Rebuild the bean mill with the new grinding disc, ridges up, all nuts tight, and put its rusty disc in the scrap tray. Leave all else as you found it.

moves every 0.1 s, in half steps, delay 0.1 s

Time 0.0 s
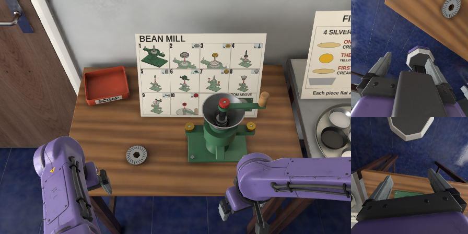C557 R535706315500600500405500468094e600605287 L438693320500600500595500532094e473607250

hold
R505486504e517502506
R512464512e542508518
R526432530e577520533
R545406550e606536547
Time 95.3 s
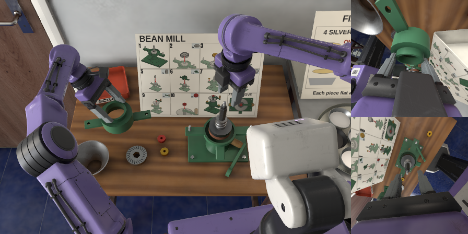C557 R528674381501600500551499414043e606630353 L442715393553582477539500592070e431644328

R498518502500506502500 L479598503e489558519
R500504498502502500500 L494568501
L500542500
L502520500
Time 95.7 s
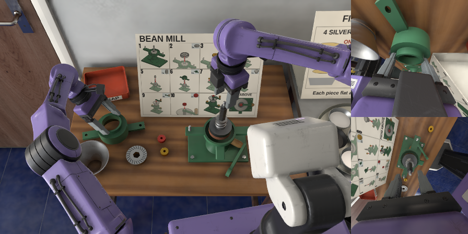C557 R527676381500600500549500413043e606631353 L439729394553582478538501593070e429652331

R502500500 L502508500502500500524
L502504498500500500500
hold
hold
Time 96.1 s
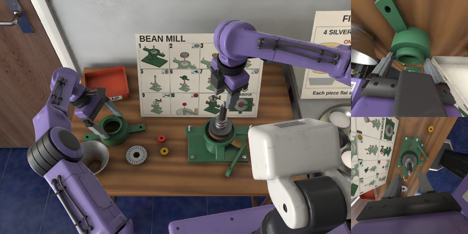C557 R527676381500600500549500413043e606631353 L439731394553582478538500593094e429653331

hold
hold
hold
R500516500
R500532500
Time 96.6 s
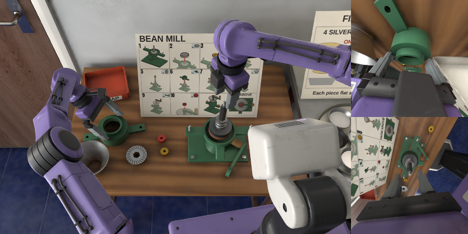C557 R527676381500600500549500413043e606631354 L439731394553582478538500593094e429653331

R502550500
R502556500
R502558500e509528518
R500556498
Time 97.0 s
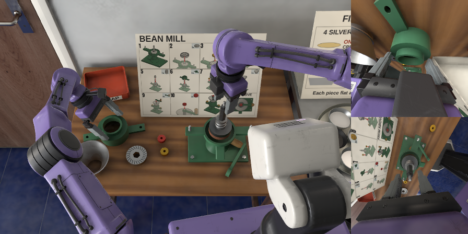C557 R528685381500600500549500413043e607634356 L439731394553582478538500593094e429653331

R500546498
R500536498
R500520500
hold
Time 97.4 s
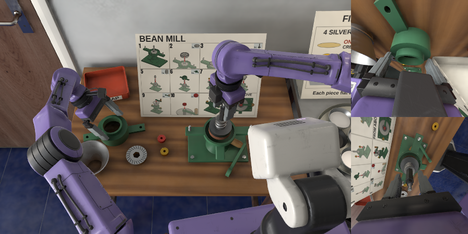C557 R528692381500600500549500413043e608637358 L439731394553582478538500593094e429652331

hold
hold
R500500500500500500460
R500500500500500500460
R500500500500500500460
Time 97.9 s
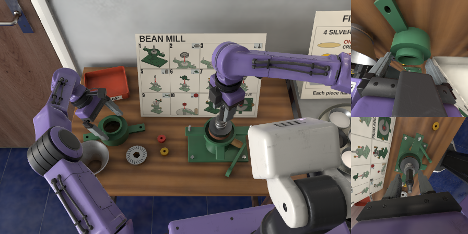C557 R528692381500600500549500413029e608638358 L439731394553582478538500593094e429652331

R500500500500500500483
hold
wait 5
R500488500 L489484504
R500472500 L480468509
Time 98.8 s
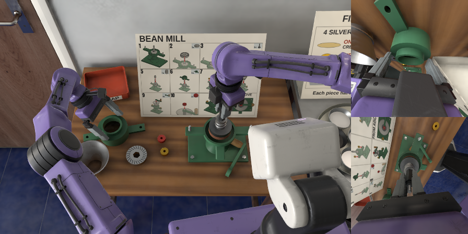C557 R528692381500600500549500413018e608637358 L439730394553582478538500593094e429652331

R500450500 L474448512502500500500
R500430498 L482436511504502503500
R500418498e493470481 L515426504509508506500
R505412497e495470481 L559422497513516508464
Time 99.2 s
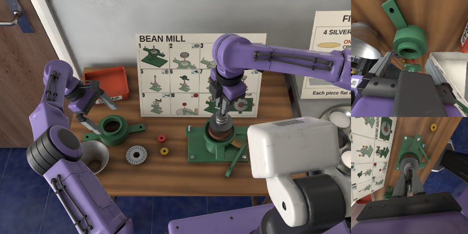C557 R528683381501600500549499413018e607633355 L436720396552583479539499592094e430650330

R520426491e511476480 L599426487518522513500
R541448482 L622432481522526516500
R577482472 L636440475523528518500
R608504469 L642446474523530518500
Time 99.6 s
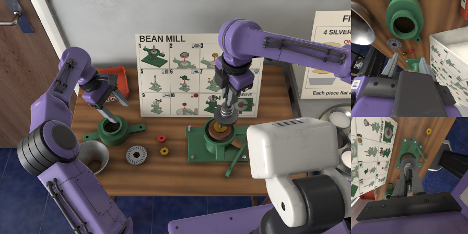C557 R533674379500600500549500413018e612630351 L455709394542589483552492585058e434633323

R632518470e627530463 L644454474522532518500e555428470
R644522474 L646460474521532520500e562438477
R649520479 L646464474521534520500
R647516483 L646468474519534519500
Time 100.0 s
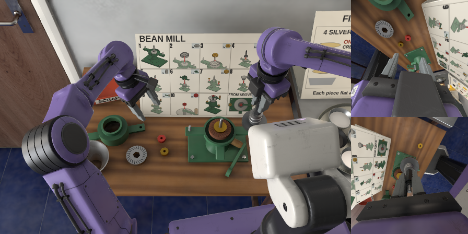C557 R556678374500600500549500413018e634636344 L479702390528595488568489572058e445621319

R638508487 L646474472519534521500
R619504490 L646482472517534521500
R588500496 L646492472517534523500
R555498497 L644502472515534521500e605486504
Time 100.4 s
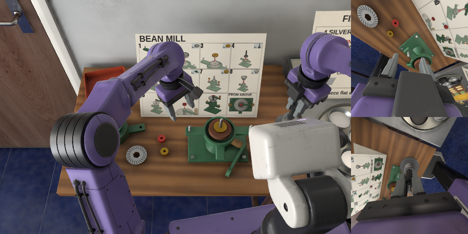C557 R579680373500600500549500413018e649644334 L507698385512599495584493554058e462614318

R527496498 L636520475513534520500e602498510
R510496500 L619538476509530518500
L584548483506522513500
L546546491
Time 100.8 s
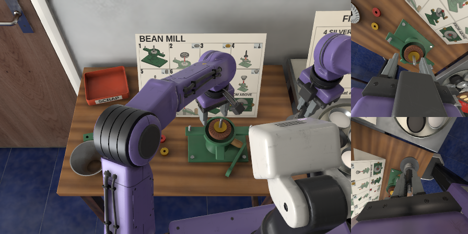C557 R581680372500600500549500413018e651646332 L525703381501600499592499540058e479615320

L519530497502506502500
L504514499502502500500
hold
hold
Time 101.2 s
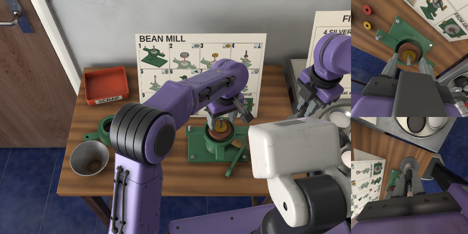C557 R581680373500600500549500413018e651646332 L528707381500600500593500538058e482616321

hold
hold
hold
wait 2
L498500498
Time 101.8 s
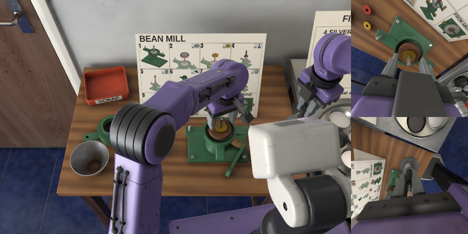C557 R581680373500600500549500413018e651646332 L528707381500600500593500538058e481616321

R500494498 L498498498
hold
L498498498
hold
R498496498
hold
L498502500
L498516498
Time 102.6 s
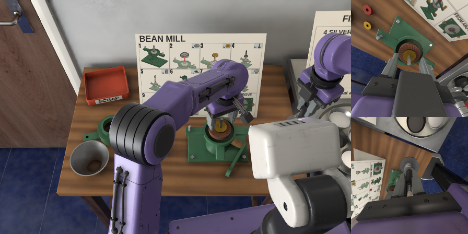C557 R581680372500600500549500413018e651646332 L528707381500600500593500538058e481616320

L500530498
L501536496
L500532498
hold
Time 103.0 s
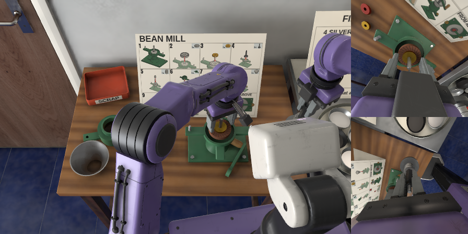C557 R581680372500600500549500413018e651646332 L528712381500600500593500538058e482617322

hold
hold
L498500498
L498500498500500500460
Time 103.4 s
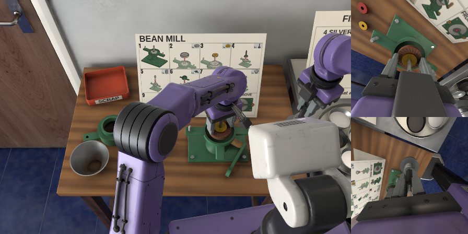C557 R581680372500600500549500413018e651646332 L528713381500600500593500538057e483617322

L500500500500500500460
L500500500500500500460
L500500500500500500490
L498500498500500500490
L498500498500500500490
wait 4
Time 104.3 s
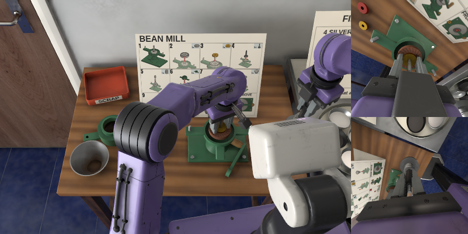C557 R581680372500600500549500413018e651646332 L527713381500600500593500538036e483617322

L500486500
L500470500
L500444500
L498426498
L496412497
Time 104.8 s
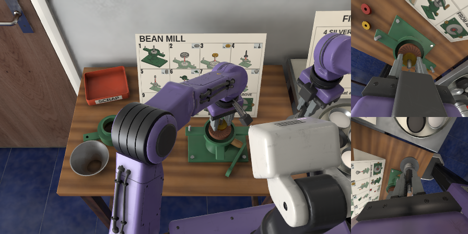C557 R581680372500600500549500413018e651646332 L527706381500600500593500538036e481615320

L491410494e476478472
L470432483
L446466469
L418516455
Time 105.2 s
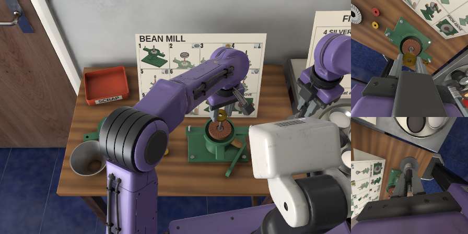C557 R581680372500600500549500413018e651646332 L522694378500600500593500538036e476611314

L401556446
L394590441
L396608441e441498487
L400618444
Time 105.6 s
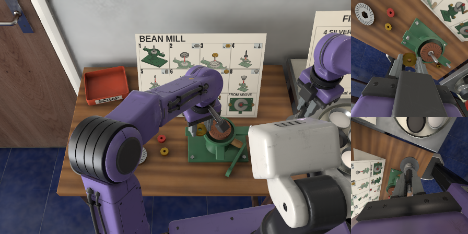C557 R581680372500600500549500413018e651646332 L507707369500600500593500538036e466609310

L405622447
L413626450
L424624456
L446612467
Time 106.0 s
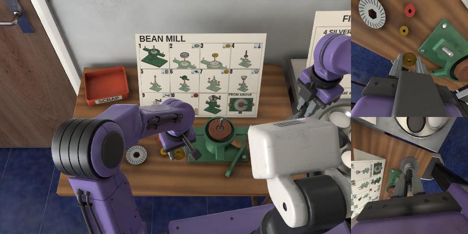C557 R581680372500600500549500413018e651646332 L491728361500600500593500538036e461611313

L469592481e511530548
L487566492
L495544495
L498522498
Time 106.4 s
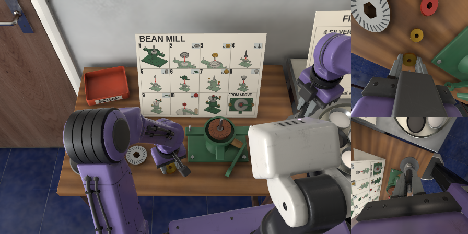C557 R581680372500600500549500413018e651646332 L487742359500600500593500537036e463616321

L498508498500500500522
hold
L500500500
hold
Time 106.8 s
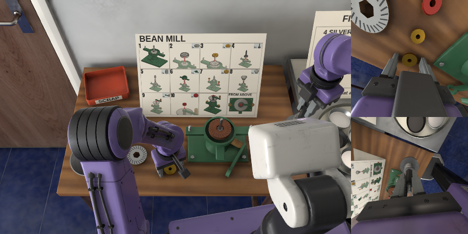C557 R581680372500600500549500413018e651646332 L487743359500600499593500537058e463617321

hold
hold
L500480498
L500456500502500500500
L506416503506500501500
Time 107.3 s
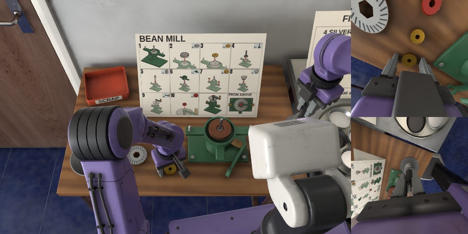C557 R581680372500600500549500413018e651646332 L487742359500600499593500538058e463615319

L513386508512502502500
L530364517517504505500e495448402
L546356528523504508532e509454404
L567360537529506509500e525464419
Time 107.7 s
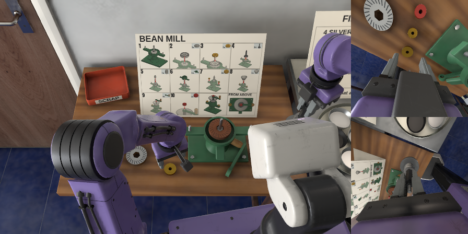C557 R581680372500600500549500413018e651646332 L490723361498600507593499536058e462607304

L582370547533508511500e523476445
L598386556537508512500e524490479
L612402562540508514500e529500509
L621434568542508515500e552508532
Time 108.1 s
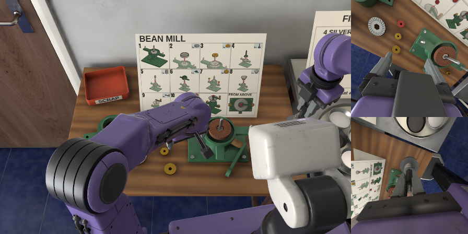C557 R581680372500600500549500413018e651646332 L504701369492596526595499532090e466604298

L621470568544508515500e571514548
L602522557539508512500e575524561
L577562540531506509500e566532567
L545574521519506505500e543534561
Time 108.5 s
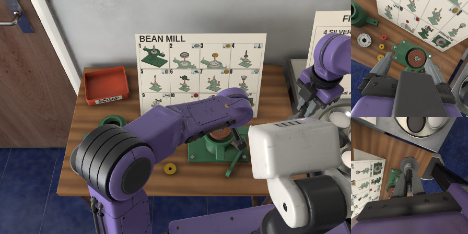C557 R581680372500600500549500413018e651646332 L523697380485587548596500528090e478607307

L523562510512504502500e521528548
L508536503e506516529
Le500508514
hold
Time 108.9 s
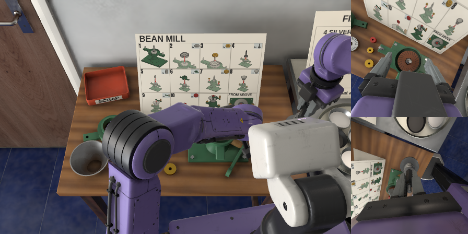C557 R581680372500600500549500413018e651646332 L527707382485583554596500527090e480611314

hold
L500500498
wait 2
L500518498
L500536498
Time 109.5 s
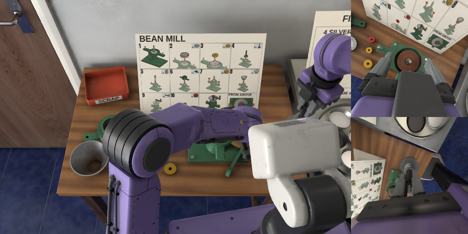C557 R581680372500600500549500413018e651646332 L527707382485583554596500526090e481611314

L500544498e517514519
L500538498e509514522
L498522498e499510516
L498512498e499506508
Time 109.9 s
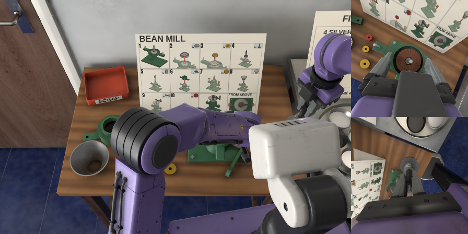C557 R581680372500600500549500413018e651646332 L527714382485583554596500526090e483613317

Le500502502
hold
L500498500502500500460
L500498500502500500460
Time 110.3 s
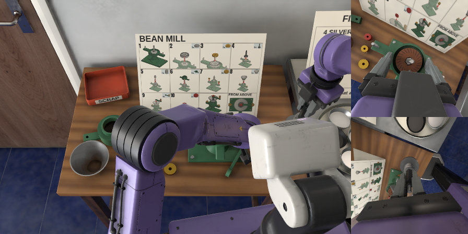C557 R581680372500600500549500413018e651646332 L527715382485583554596500526090e483614317

L498498500500500500460
L498500498500500500490
L498500498500500500490
L498498498500500500490
hold
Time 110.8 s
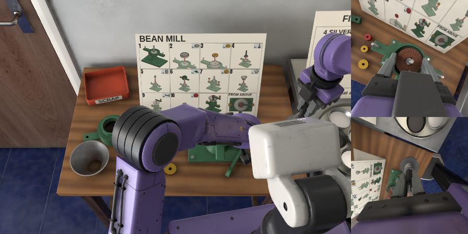C557 R581680372500600500549500413018e651646332 L527715382485583555596500526069e483613317

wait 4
L500486500
L500470500
L500440500e470484483
L498414498e457480475
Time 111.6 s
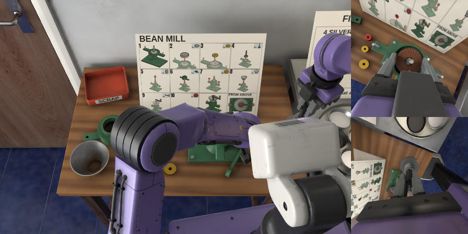C557 R581680373500600500549500413018e651646332 L527712382485583554596500526069e481612316

L496380497e445476465
L491358503e440474460
L474348512e431478461
L452354525e426486466
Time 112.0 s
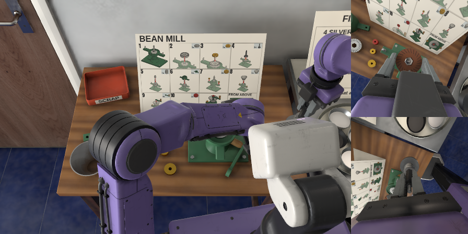C557 R581680372500600500549500413018e651646332 L526693382485583554596500526069e471608310

L423374540e419498475
L399398553e413508484
L377428563e412518494
L365454570e413524502
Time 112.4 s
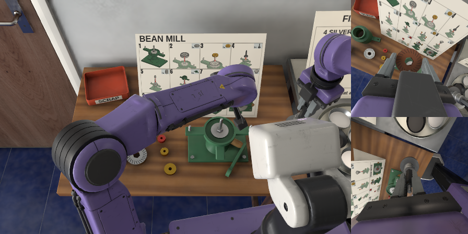C557 R581680372500600500549500413018e651646332 L514673389486583554597500526069e456609307

L361478575e418532509
L363498575e423538514
L363516575e428544517
L364528576e434548520
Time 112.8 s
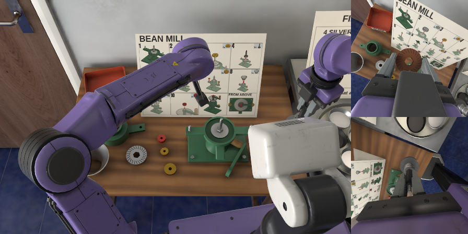C557 R581680372500600500549500413018e651646332 L491669402486583554597500526069e443615309

L367540574
L371550573
L373560571
L379568572e459560532
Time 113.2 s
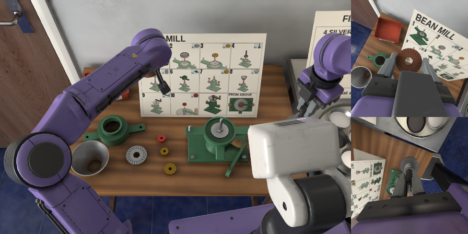C557 R581680372500600500549500413018e651646332 L468677415486583554597500526069e434624313

L384578571e464566537
L390586568
L397596565
R500494498 L403602564
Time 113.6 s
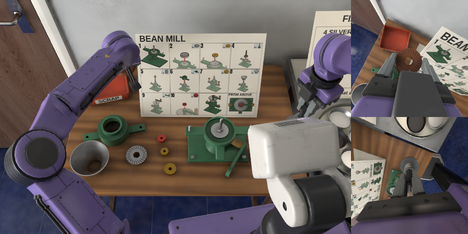C557 R581680372500600500549500413018e651646332 L448691427485583554596500526069e428635320

L412612559
L422618557e498580548
L438624549e503582547
L453622541e507582544
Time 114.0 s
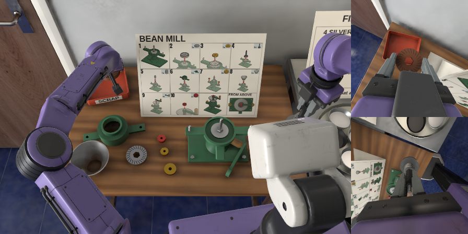C557 R581680372500600500549500413018e651646332 L433711438485583554596500526069e428648328

L471602528
L487574516
L499538508
L504514503
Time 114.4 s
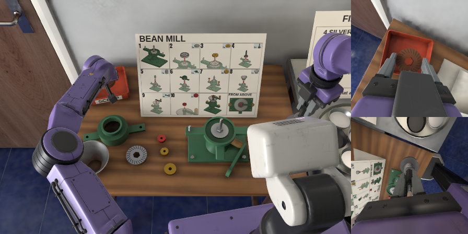C557 R581680373500600500549500413018e651646332 L427728442485583554596500526069e430657333

hold
hold
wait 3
L502494498
hold
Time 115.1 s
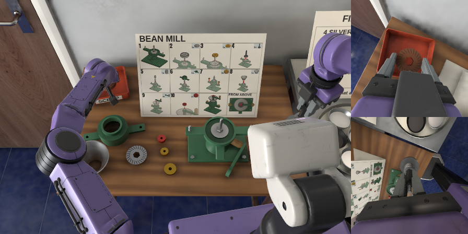C557 R581680372500600500549500413018e651646332 L428729443485583554596500526069e430658333

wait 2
L500514498
L500530498
L500546498
L500546498502500500500
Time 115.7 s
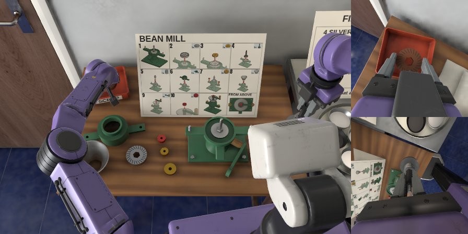C557 R581680372500600500549500413018e651646332 L428732443485583554596500526069e431659334

L501540496
L501528496
L500514498
L500506498500500500513
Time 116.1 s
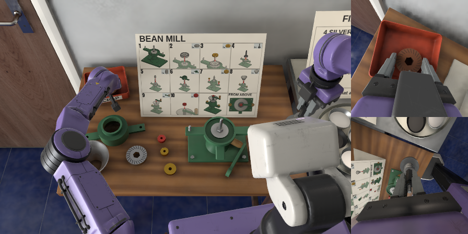C557 R581680372500600500549500413018e651646332 L428739443485582555596500526069e431662335

hold
L500500498
hold
hold
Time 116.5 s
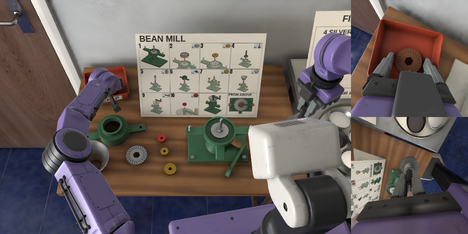C557 R581680372500600500549500413018e651646332 L428740443485582555596500526082e431662335

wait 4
L498500500
hold
hold
hold
L502484488
L506464475
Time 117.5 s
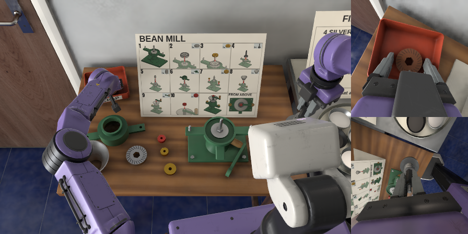C557 R581680372500600500549500413018e651646332 L428740443485583555597500526082e431662335

L512432451498500500500e466440458
L521410428492500497500e458428443
L532406402483500495500e455424428
L546418378473498492508e459428425
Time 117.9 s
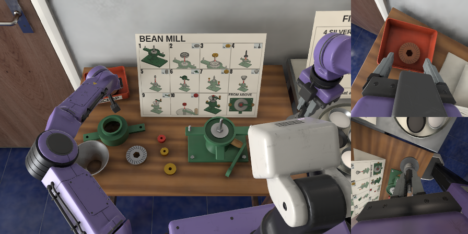C557 R581680372500600500549500413018e651646332 L431727432486584552596500526082e425650326

L557442359465498490500e467438428
L565464348461498488500e472450431
L569486343459500488500e477462440
L572504341457500487500e482472449
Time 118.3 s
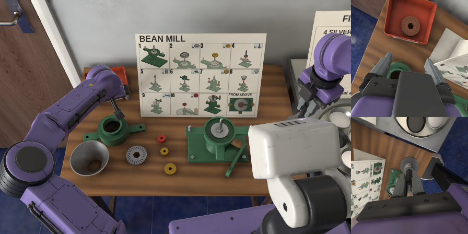C557 R581680372500600500549500413018e651646332 L441719408491593535596499527090e419641314

L573522344457500489500e486480459
L573538347459498489500e489488470
L567556359461498490500e492496485
L558568376465498490500e494504497
